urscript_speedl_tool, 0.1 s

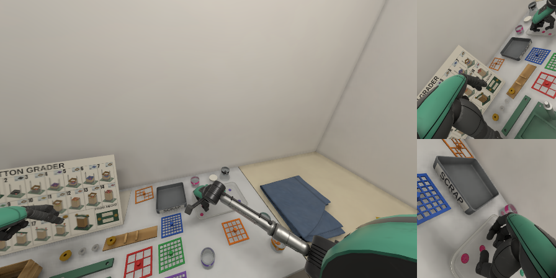R -20 596 428, 11 99 7, -57 0 82, 11, tips 18 28 106, 18 66 108, 6 43 74, -10 41 65, -22 40 59. L -397 366 156, -1 100 1, -11 1 -99, 96, tips 15 12 123, 24 -105 124, 6 -106 125, -10 -40 66, -22 -39 60. Base. Camera 617, 1 48 87, 100 -2 0

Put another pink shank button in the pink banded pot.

speedl(in_tool([-0.003, 0.001, -0.028, 0.00, 0.00, 0.00]), a=5) # right
rq_move(225) # right
set_thumb([0.000, 0.000, 0.000]) # right
set_index([0.000, 0.000, 0.000]) # right
set_middle([0.000, 0.000, 0.000]) # right
set_ring([0.000, 0.000, 0.000]) # right
set_little([0.008, -0.007, 0.010]) # right
speedl(in_tool([0.000, 0.000, 0.000, 0.00, 0.00, 0.00]), a=5) # left
rq_move(0) # left
set_thumb([0.000, 0.000, 0.000]) # left
set_index([0.000, 0.000, 0.000]) # left
set_middle([0.000, 0.000, 0.000]) # left
set_ring([0.000, 0.000, 0.000]) # left
set_little([0.000, 0.000, 0.000]) # left
set_base([0.000, 0.000, 0.00])
